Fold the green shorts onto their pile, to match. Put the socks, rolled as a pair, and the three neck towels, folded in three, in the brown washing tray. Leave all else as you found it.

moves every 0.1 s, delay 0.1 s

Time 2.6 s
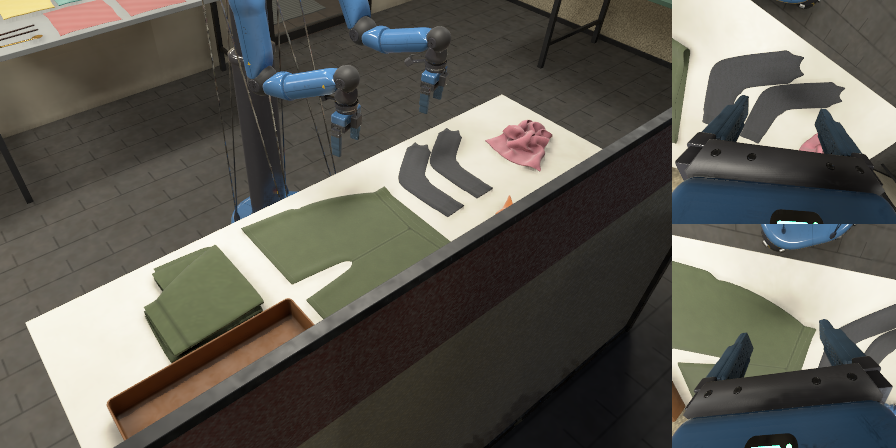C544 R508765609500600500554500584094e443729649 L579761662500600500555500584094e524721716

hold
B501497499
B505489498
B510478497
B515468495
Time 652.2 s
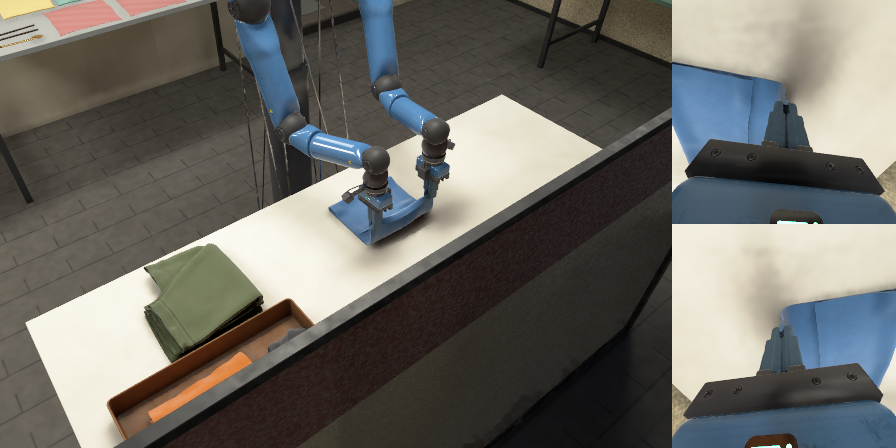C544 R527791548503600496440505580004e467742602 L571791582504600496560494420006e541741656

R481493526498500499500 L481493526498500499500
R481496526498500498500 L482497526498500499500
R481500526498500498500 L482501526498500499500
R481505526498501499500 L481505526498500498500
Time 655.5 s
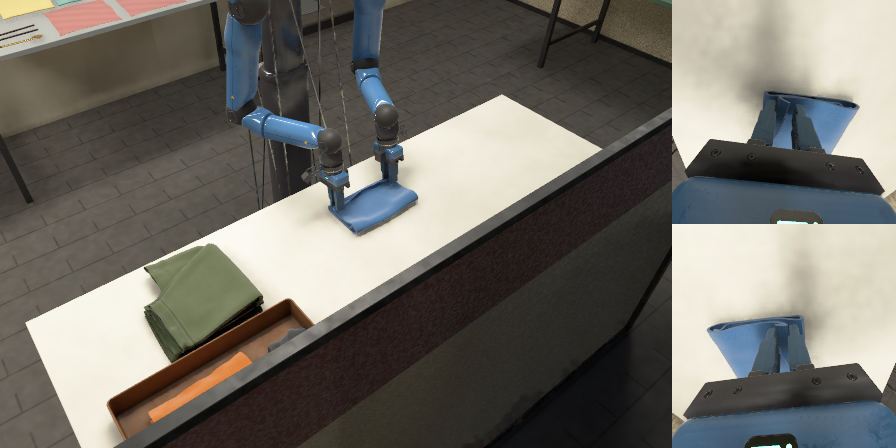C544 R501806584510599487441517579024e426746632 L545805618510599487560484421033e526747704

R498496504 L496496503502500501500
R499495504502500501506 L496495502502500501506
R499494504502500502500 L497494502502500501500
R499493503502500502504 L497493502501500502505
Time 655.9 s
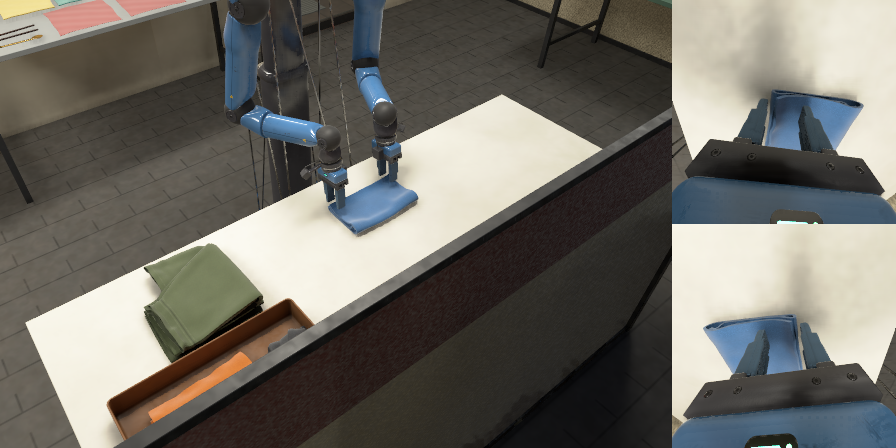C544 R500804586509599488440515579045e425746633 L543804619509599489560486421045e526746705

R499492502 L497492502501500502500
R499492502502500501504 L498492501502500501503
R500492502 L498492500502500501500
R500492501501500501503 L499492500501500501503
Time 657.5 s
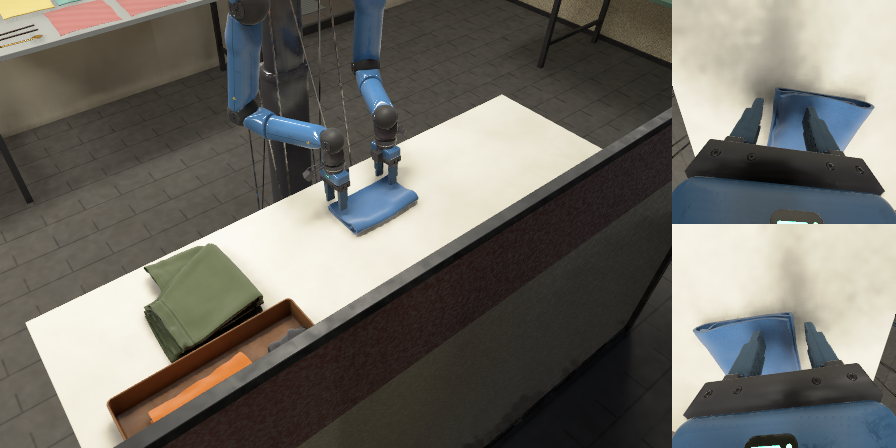C544 R501807588506600493441509580056e427746631 L542807619506600493560491421056e526747702

R500509500 L500509500
R500503500
hold
hold
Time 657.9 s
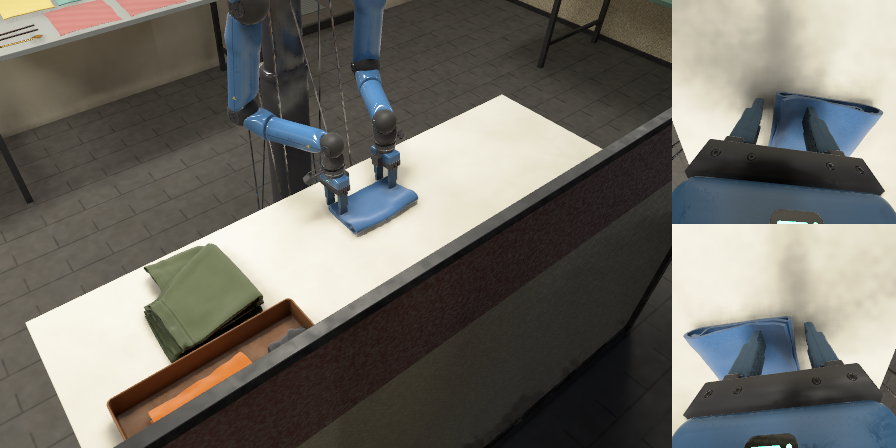C544 R501810588507599492441510580056e428746631 L542810619506600492560490421056e526747702

R500501499500500500494 L501502499500500500494
R501501498499500500489 L501501498499500500489
R502501498 L502501498
R502501498499500500484 L502501498500500500484
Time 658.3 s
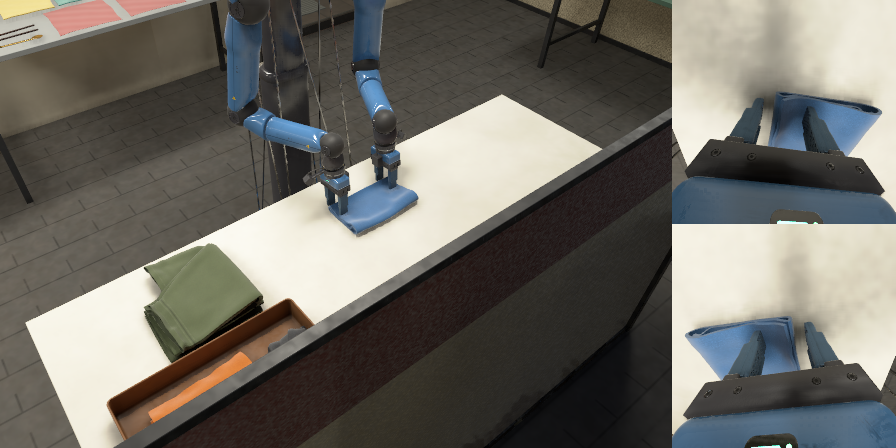C544 R501810587507599491441511580055e427746631 L542810618507599491560489421049e526747702

R501501498 L502501498500500500500
R501501498500500500495 L501501499500500500495
R501501497 L501501498
R501501497500500500495 L502501498501500500495
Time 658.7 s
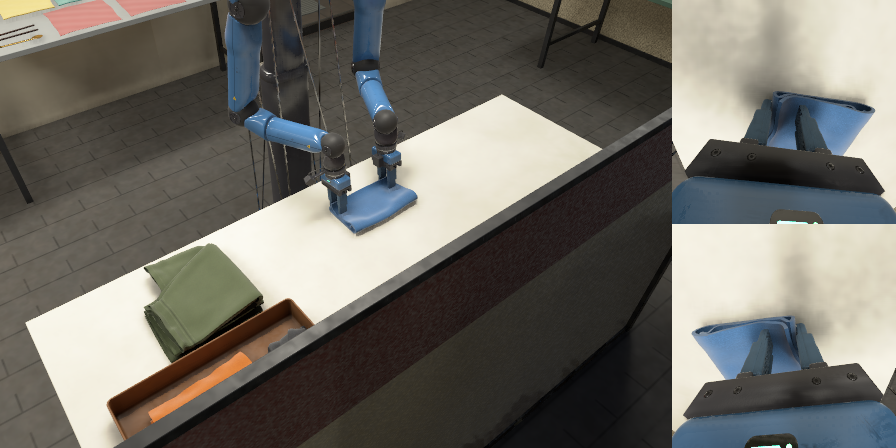C544 R502810586508599490441513579035e428746631 L543810617507599490560488421035e526747702

R501501497 L502501498
R501501498501500501495 L502501499500500500495
R502501497 L502501498
R501501497500500500494 L502501498501500500494
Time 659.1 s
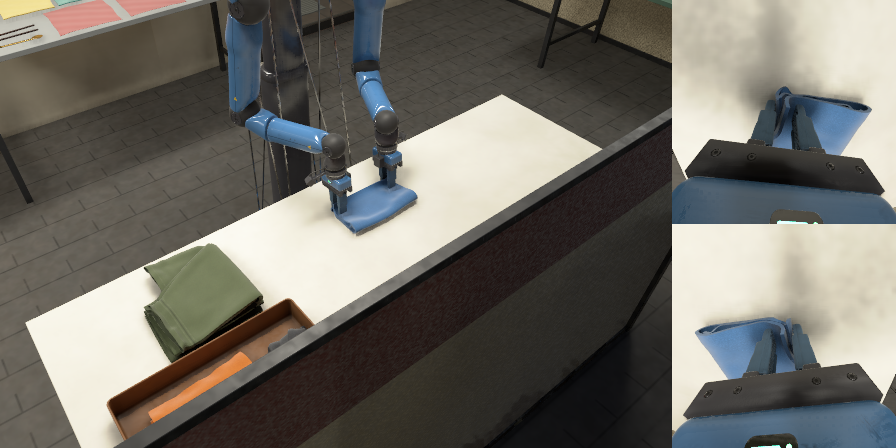C544 R503810585507599490441512580026e429747631 L544810616508599490560488421026e526747701

R501501497 L502501498
R501501498500500500495 L502501498500500500494
R502501497 L502501498
R501501497 L502502498
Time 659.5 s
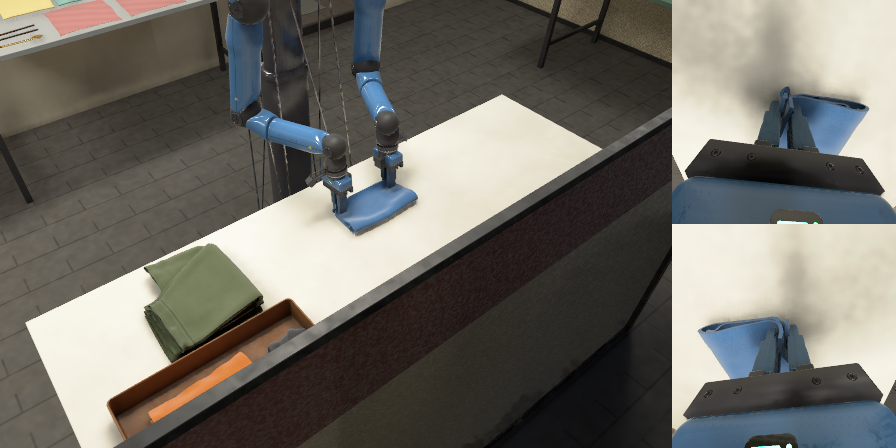C544 R503810584508599490441513579016e430747630 L544809615508599490560488421016e526747700

hold
R500501498500500501500
R500501498500500501492 L501501500501500500492
R500501499500500500492 L501501500501500500492
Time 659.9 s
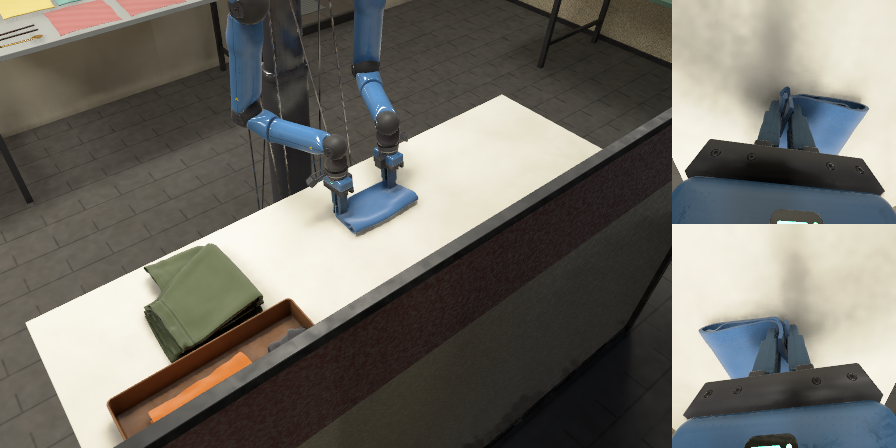C544 R504809584508599490440512579010e430747630 L545809615508599490560488421011e526747699

R499502500500500500495 L501503500500500501495
R499502500500500501495 L500503500500500501495
hold
L500504502
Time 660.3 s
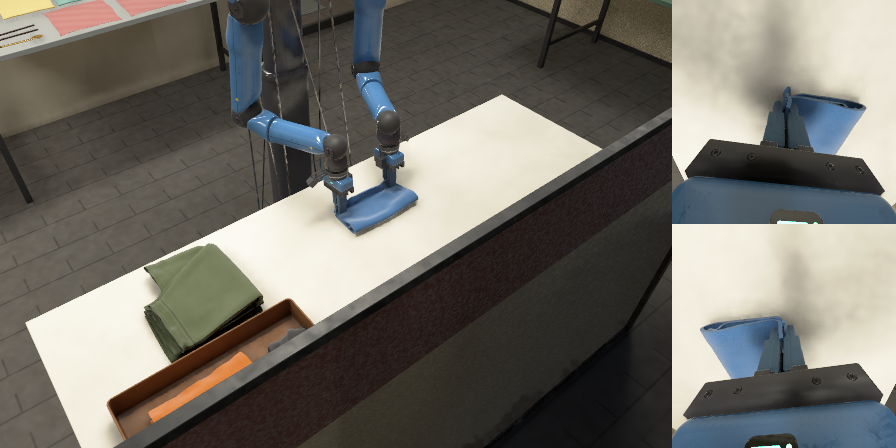C544 R504809584508599490440512579008e431747630 L545809615507599490560488421008e526747699

hold
hold
R501495497500500500500 L502498499501500499500
R502488495 L503491497500500499500
R504483493499500499500 L504485495
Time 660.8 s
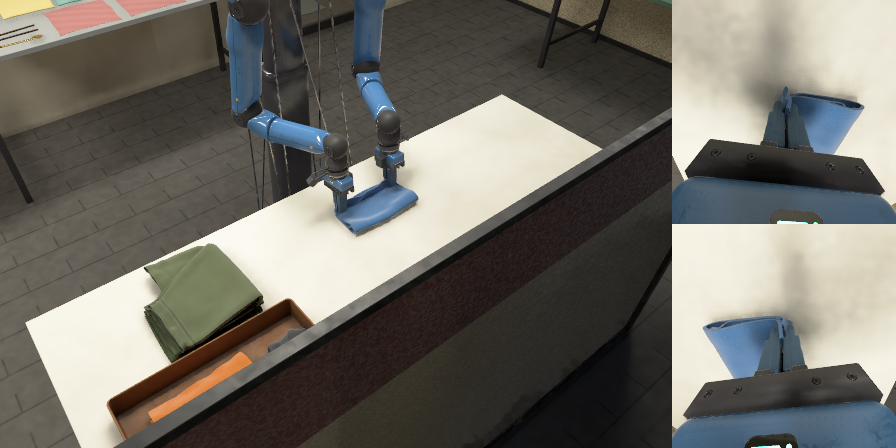C544 R504808583508599490440513579007e431747630 L545808614508599490560487421007e526747699

R505479492 L506481494499500499500
R506477490498500499500 L507478492499500498500
R507475489 L508476490498500498500
R508474488498500499500 L509474489498500498500
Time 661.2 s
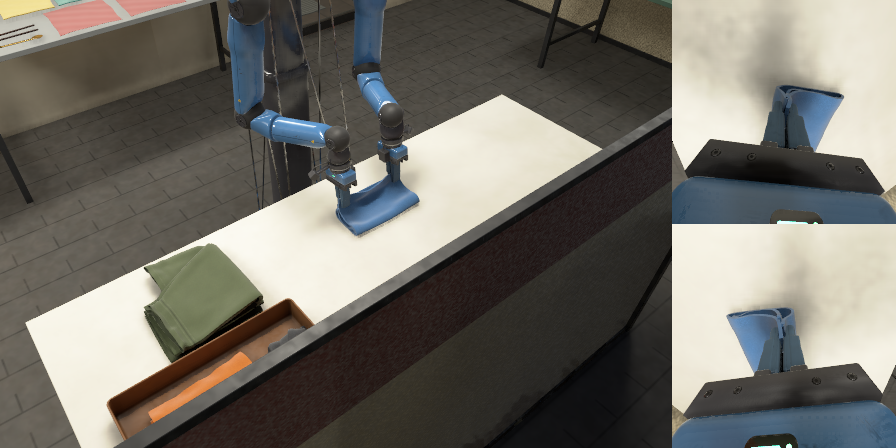C544 R506799579509599488440515579007e433747629 L548799611509599489560485421007e527748696

R509472486497500498500 L511472488498500498500
R510471484497500498500 L512471485498500498500
R512470483497500499500 L513470484498500498500
R513470482497500499500 L515469483497500498500
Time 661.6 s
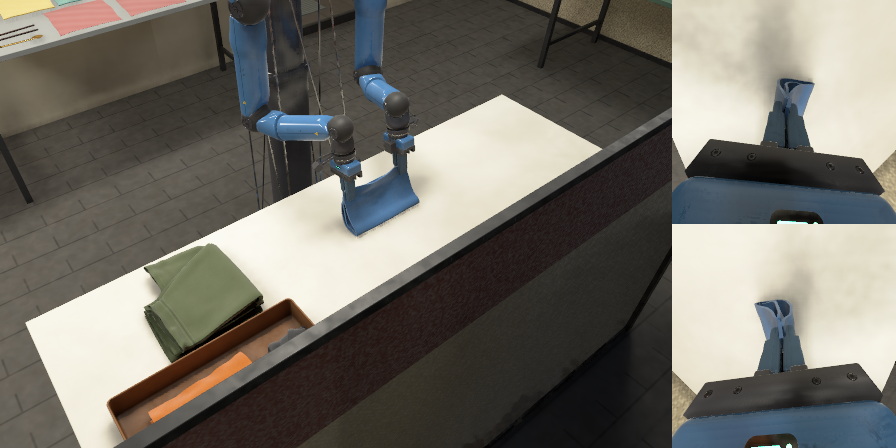C544 R511786573512598485441519578007e438748625 L552787605512598485559481421007e528748690

R514470480497501498500 L516470481497500497500
R516470478496501497500 L517471479496500496500
R517470476494500496500 L519470477495500496500
R518470474494500496500 L520470476495500496500
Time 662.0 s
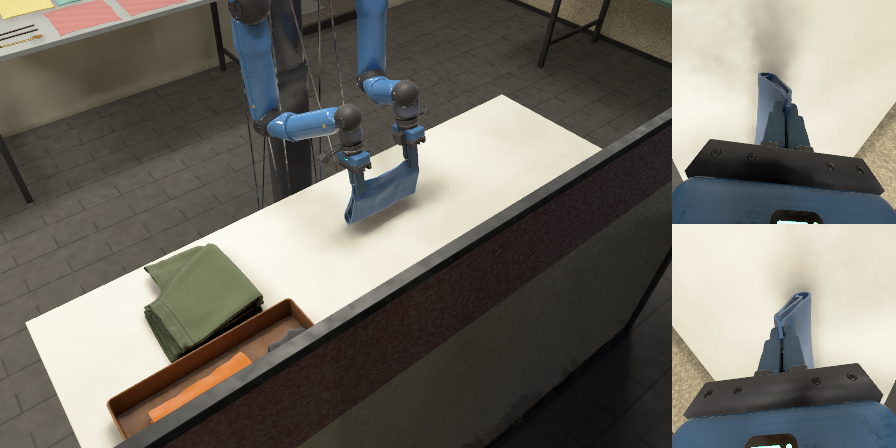C544 R518773564515597481442525578007e448748619 L560773596515597480558475422007e530748680

R519471473494500496500 L520471474495500495500
R520472472494500496500 L521472473495500495500
R520474471493500496500 L522474473494499495500
R521477471493500496500 L522477473494499495500
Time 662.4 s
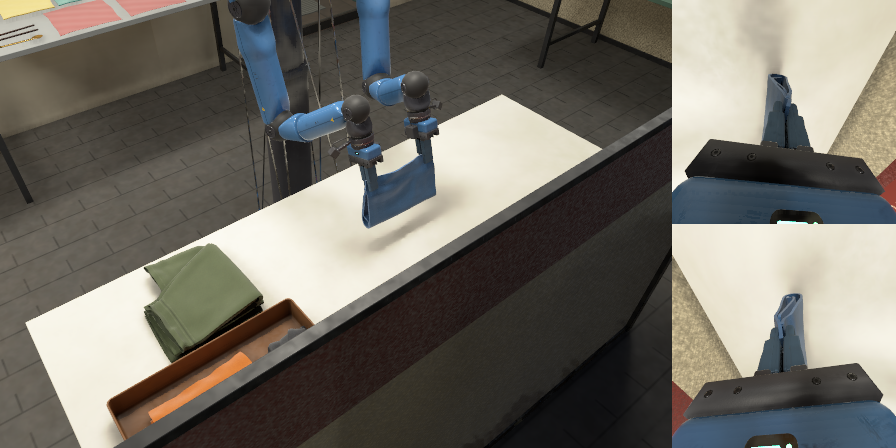C544 R526760552521594473443534575007e458746611 L568761584521594473556466425007e535746668

R520480472494500495500 L522480473494500495500
R520482472494501495500 L522482473494500495500
R520484472493501495500 L521484474494500495500
R520486473493500495500 L521486474494500494500
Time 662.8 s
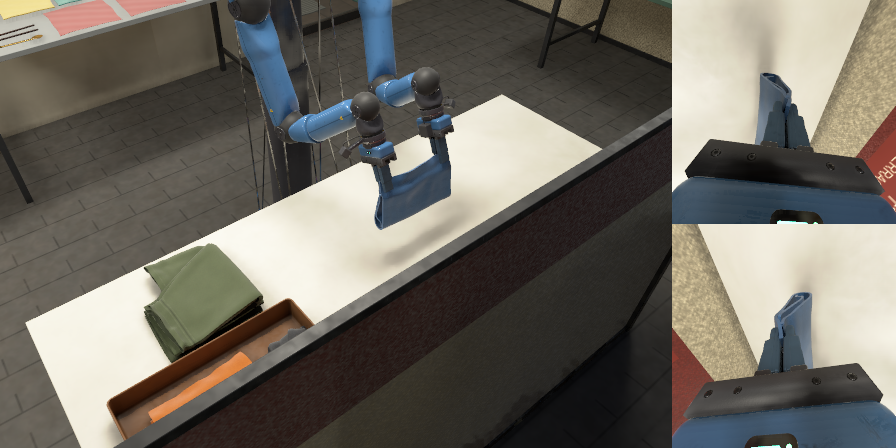C544 R535752540527590465446544572007e466743604 L577752572527590465554456428007e539742658

R519488474493500496500 L521487475494500494500
R517489475493500496500 L519489476494500495500
R516490476494501496500 L518491477494499496500
R515492478495501496500 L517492479495499496500
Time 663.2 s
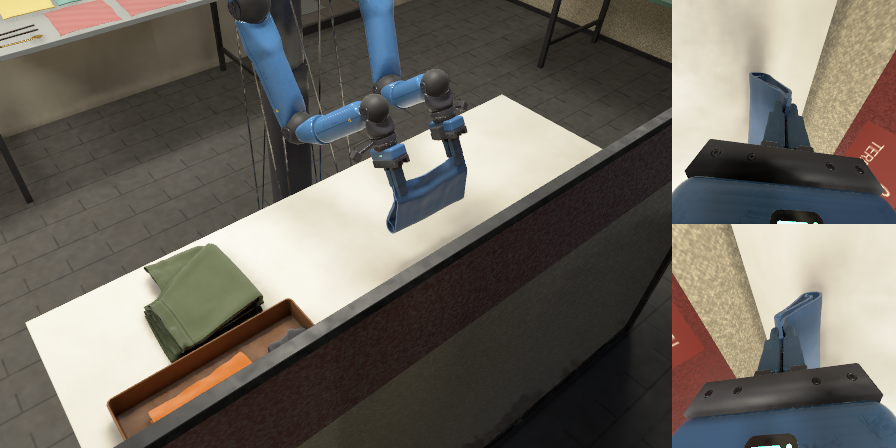C544 R544746529533585458449553567007e472740598 L586747561532585458550447432007e542739651

R514494480495500496500 L515494481495500496500
R512495482495500497500 L513496484496500496500
R510496485496500498500 L511496487497500497500
R506498491 L507497493498500498500
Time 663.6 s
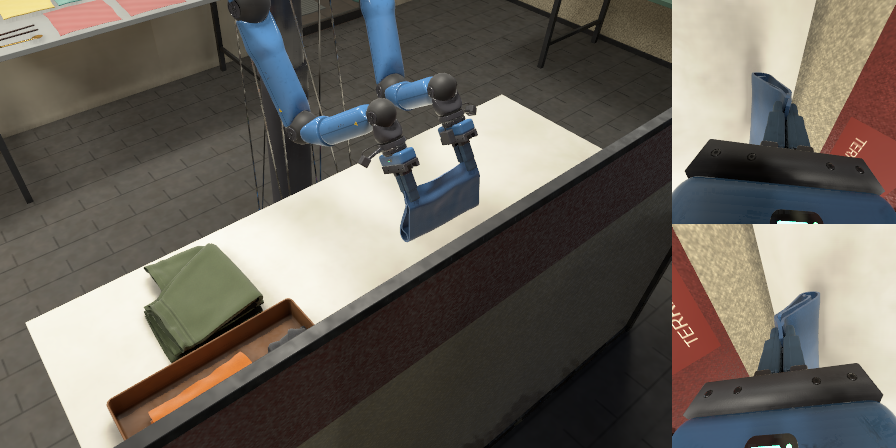C544 R550744521536580453452560564007e476737594 L592744553536580453548440436007e545736646

L503499498
R499500500499501499500
hold
hold
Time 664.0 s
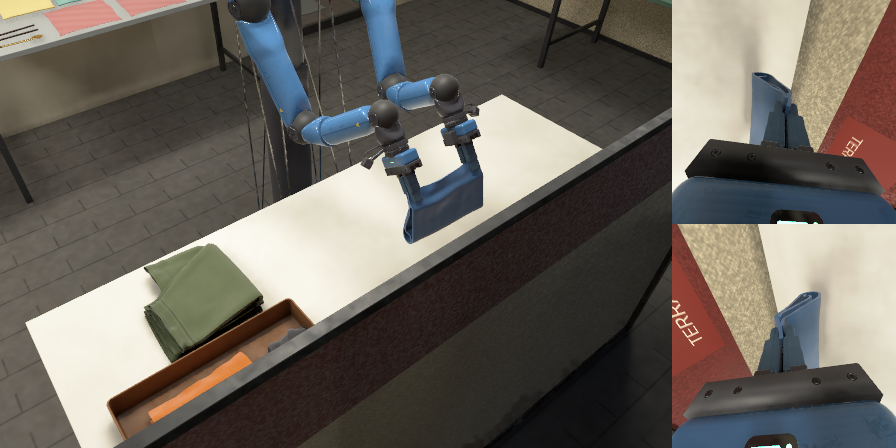C544 R551743520537579452453561564007e477736593 L593744552537580452547439436007e545736645

hold
hold
hold
B500496500
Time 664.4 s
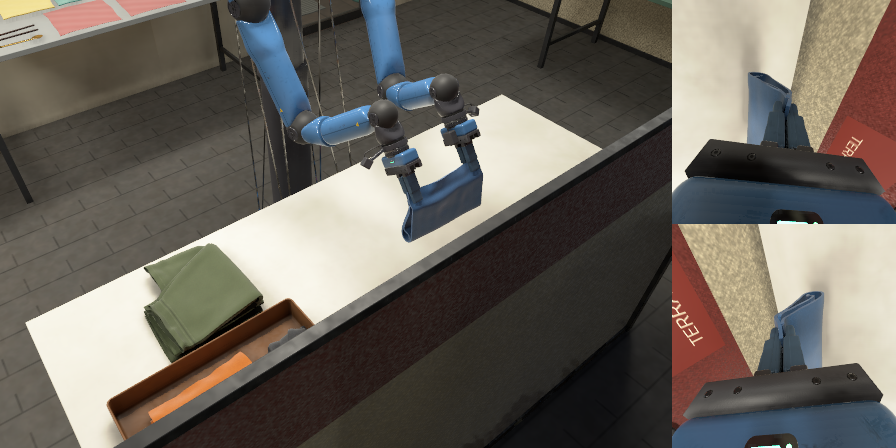C544 R551743520537579452453561564007e477736593 L593744552537579452547439436007e545736645

B501489499
B501483498
B501477497
B501471497
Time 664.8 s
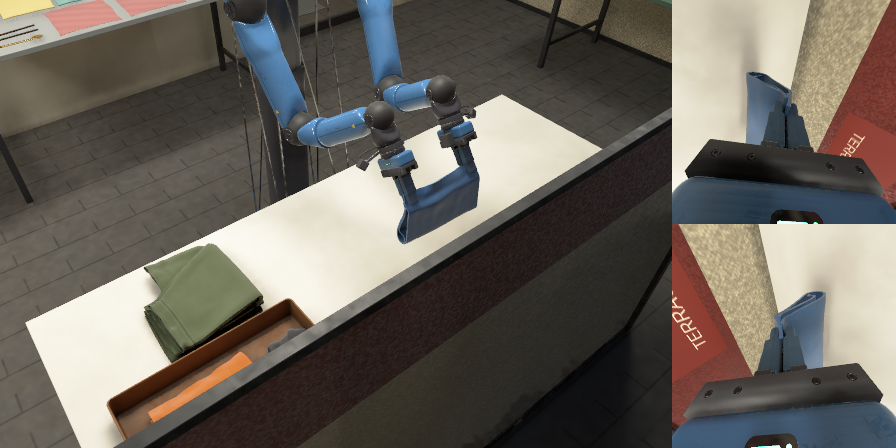C544 R547743516537579451453561564007e473736591 L589744548536579451547439436007e542736642

B502466497
B503461496
B503456495
B503451495
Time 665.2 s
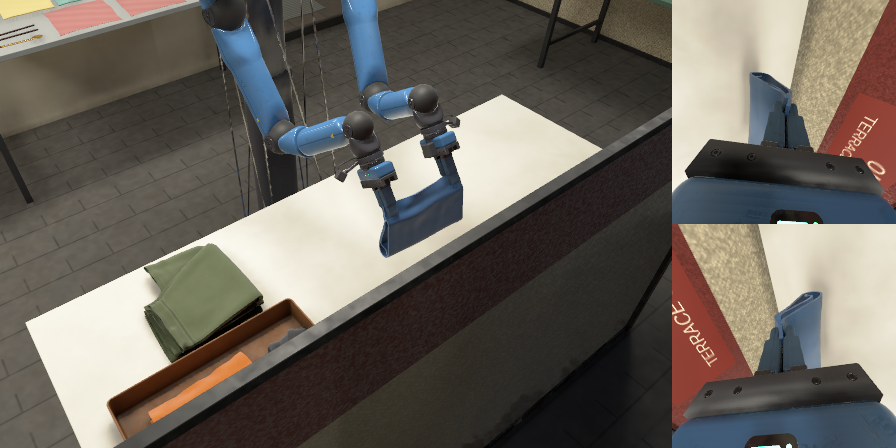C544 R533743505536579451454561564007e461736581 L575744536536579451546439436007e531736632

B503447494
B503443494
B503441493
B503438493
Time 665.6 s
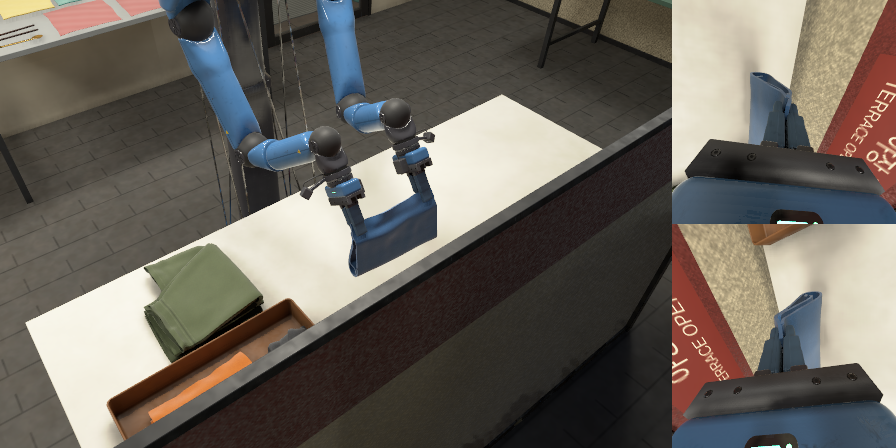C544 R511743488536579450455561565007e442736567 L554744519535579450545439435007e512736616

B503436493
B503434493
B504433493
B504433493
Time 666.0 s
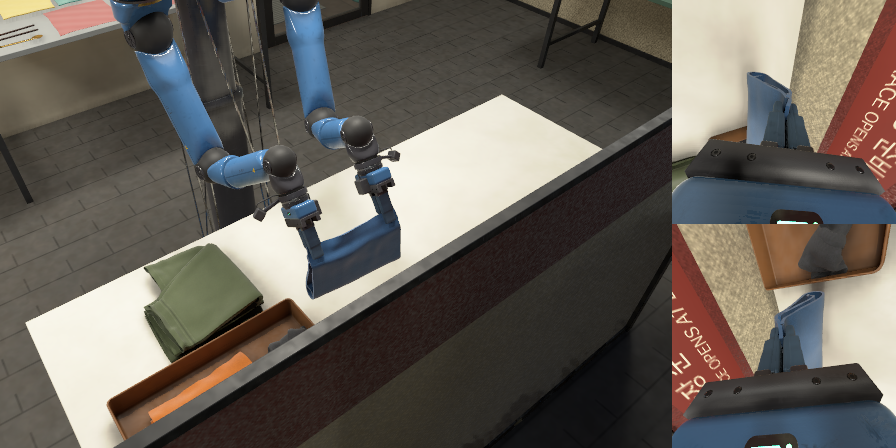C544 R485743469534579450456561566007e418736549 L529744499534579450544439434007e490736597

B504433492
B503435492
B503436493
B503437494
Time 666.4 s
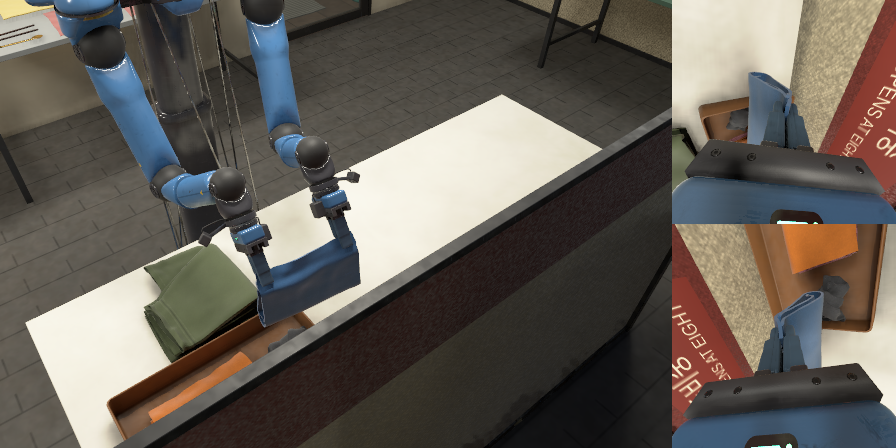C544 R458743450533579449458561567007e393736531 L503744478533579449542439433007e465736578

B503440494
B503443494
L501501501 B503447494
B503451494
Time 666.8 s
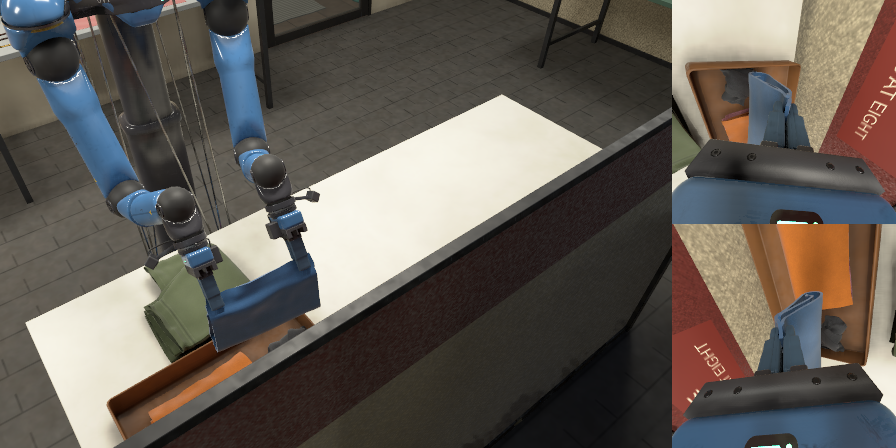C544 R434743433533579448459561568007e370736516 L479744461532579448541439432007e443736561

B503455495
B502460496
B502465496
B502470496
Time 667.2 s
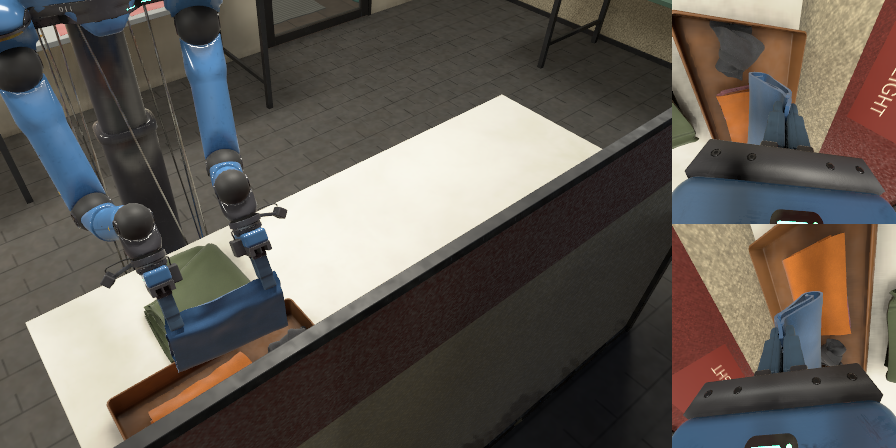C544 R416743421532579448460561568007e352736505 L461744449531579448540439431007e426736549

B501476497
B501482498
B501489499
B500495500
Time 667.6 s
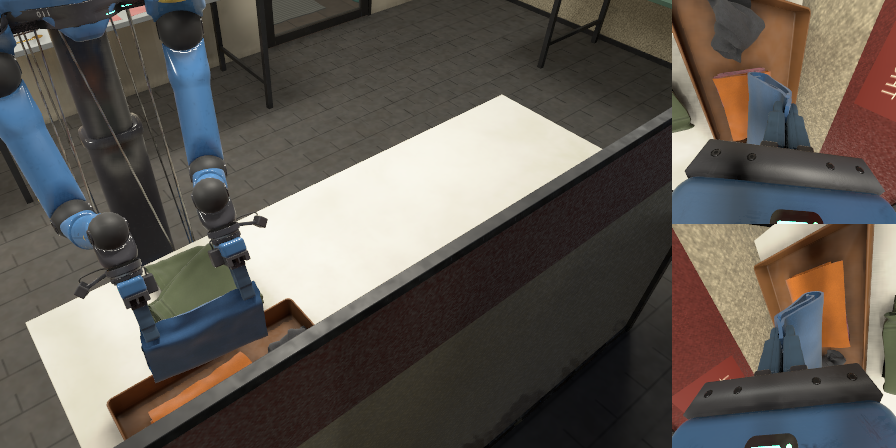C544 R406743415531579448461561569007e342736498 L452744442531579448539439431007e416736542

hold
hold
hold
hold
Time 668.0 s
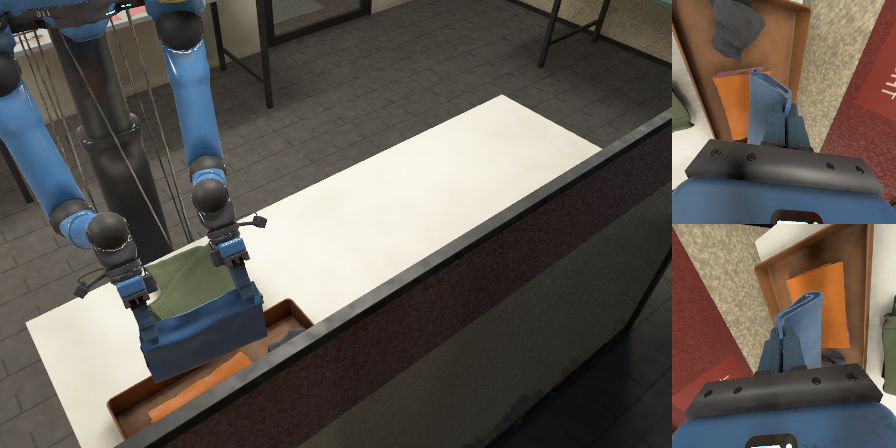C544 R406743416531579447460561568007e341736498 L452744443531579447540439431007e415736541

hold
R499500500500500500500 L499500500500500500500
hold
hold
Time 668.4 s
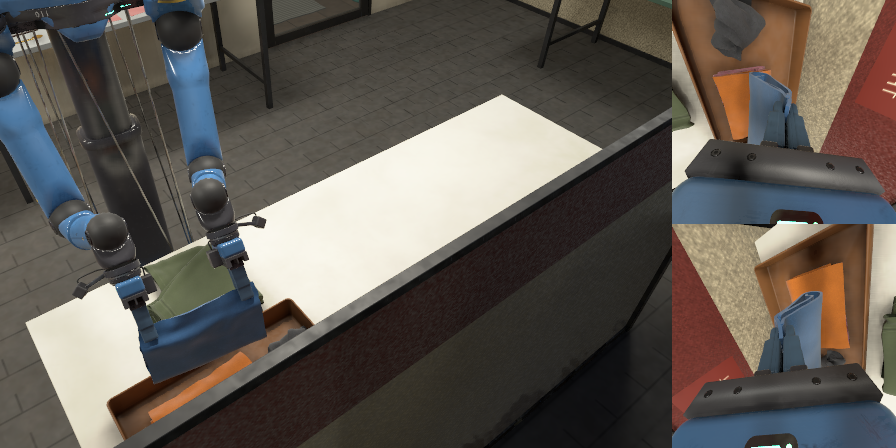C544 R406743415531579448460561568007e341736498 L451744442531579448540439431007e415736541

hold
L500500500
hold
hold
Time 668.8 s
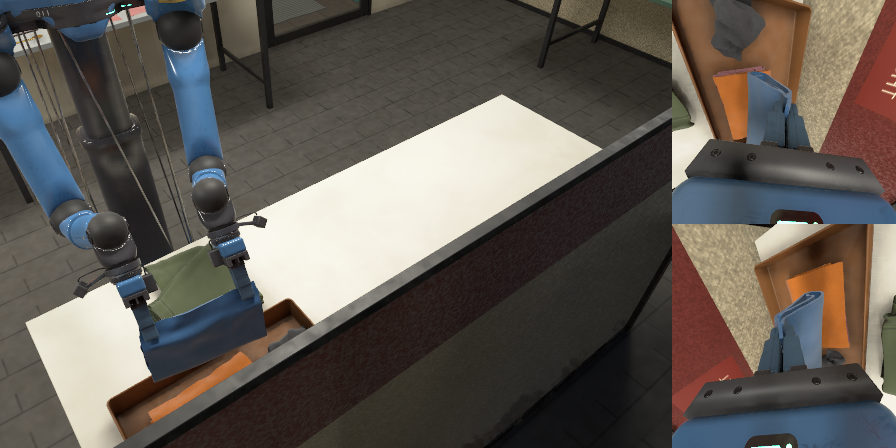C544 R406743416531579448460561568007e341736498 L452744443531579447540439431007e416736541

hold
hold
hold
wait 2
R501501492499500499500 L500500495499499499500
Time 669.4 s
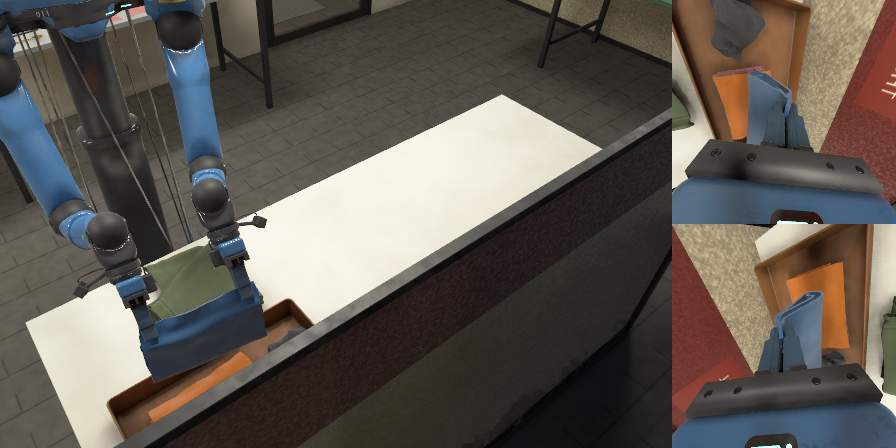C544 R406743416531579448460561568007e341736498 L452744442531579448540439431007e416736541

R502501485498499499500 L500500489
R503501480498499498500 L501501485498499498500
R503502478498499498500 L501502483497498498500
R504503477497498498500 L502503482497498498500
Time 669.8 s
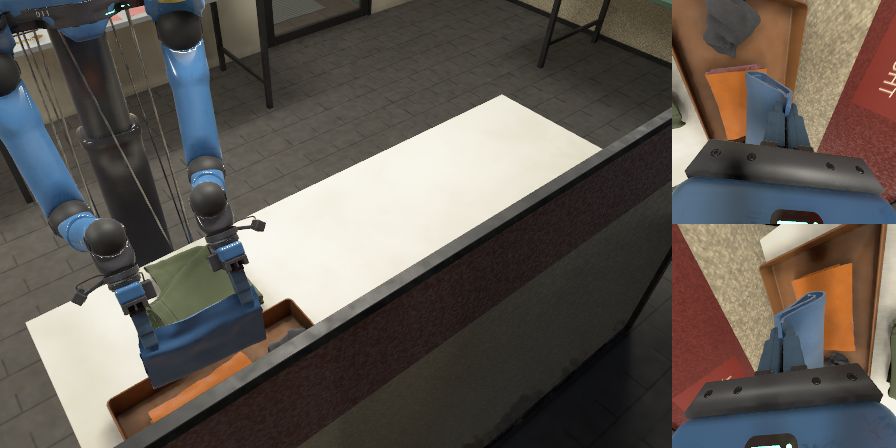C544 R407743410533578447460563567007e342735495 L452744438532578447540438433007e415734539

R505503476496498498500 L502504482497498497500
R505505476496498498500 L502505481497497497500
R505507476496497497500 L503506481496497497500
R506509476496497497500 L504508481496497497500
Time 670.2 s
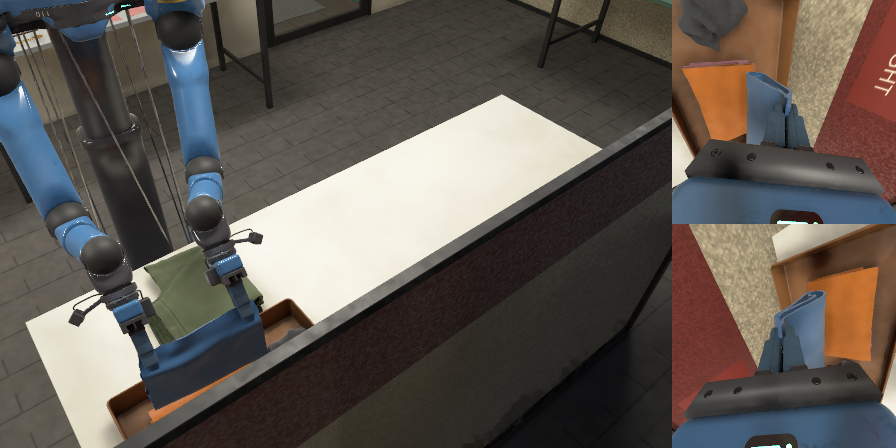C544 R409745400537575445459566563007e342732490 L453745430537575445541434437007e415732535

R507510476495497497500 L505509481496497497500
R508511478495497497500 L506510482495497497500
R508513480495497497500 L507512483495496497500
R509515482495498497500 L508515484495497497500
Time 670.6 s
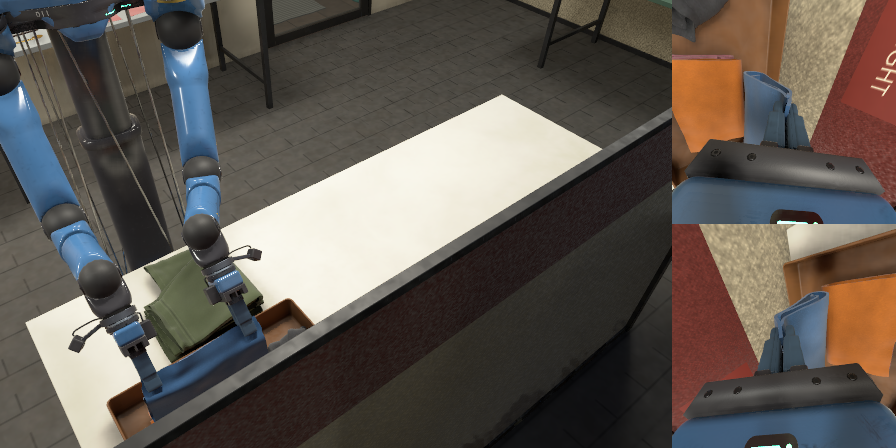C544 R413749390543570443459571557007e343729486 L455749421542570442541429443007e415729531

R510520484495499497500 L509519486495499497500
R510526486495500497500 L510526488496499497500
R508530489496500497500 L509530489497499497500
R502531497500500500500 L504531497500500500500
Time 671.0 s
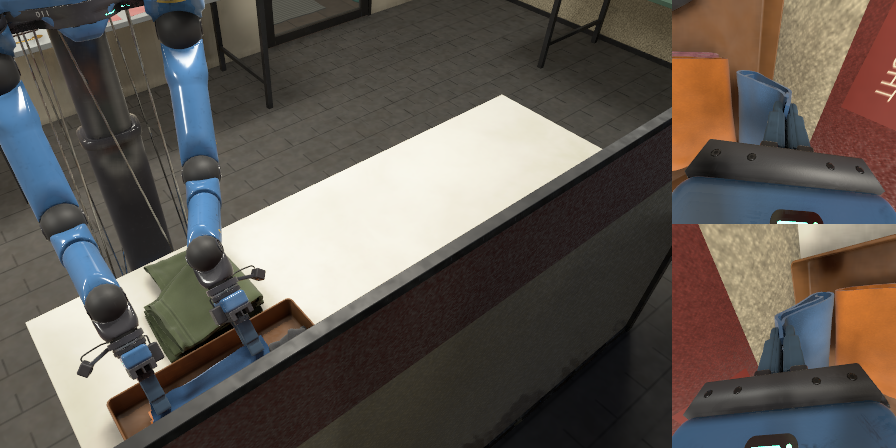C544 R417758382546565440461576551007e344727483 L459758415546565440539424448007e415727528

R496530505503500503500 L497531506503500503500
R490528513506500505500 L490529514506500505500
R485528519509500507500 L486528520509500507500
R484527521510500508500 L484527521510500508500
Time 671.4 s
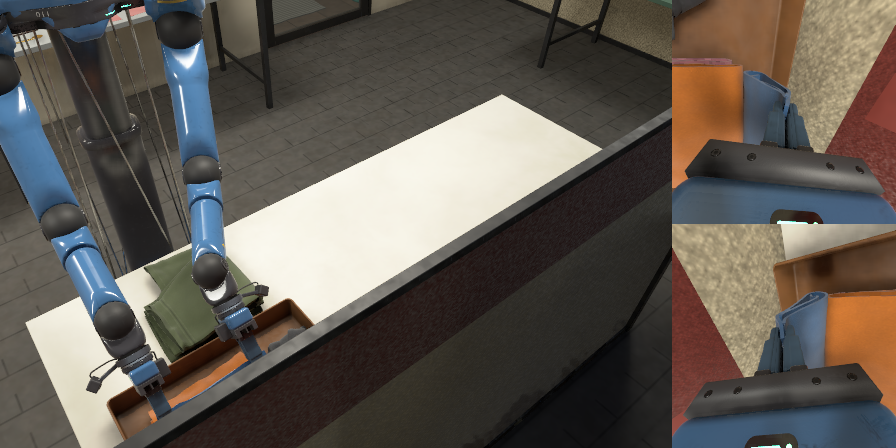C544 R416771384544569443458572555007e344727483 L458771416544569443542428445007e416727528

R484526520510500508500 L485526520510500508500
R485525519510500508500 L486525520511500508500
R485524518510500508500 L486524519511500508500
R486523517509501508500 L487523518509500507500
